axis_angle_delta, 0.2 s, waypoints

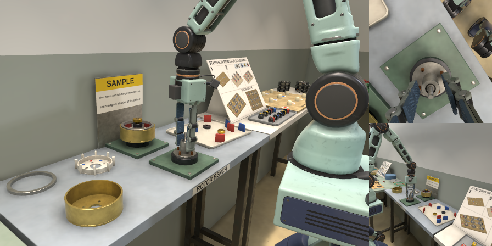R 389 -47 71, 0 0 -100, -87 50 0, 42. Base. Camera 61 640 358, 42 -86 -29, -89 -45 4

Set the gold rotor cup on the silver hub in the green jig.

position: 0.0 0.1 0.4; rotation: -0.23 -0.89 -0.39 0.1; gripper: 8.2
base: 0.0 0.0 0.0
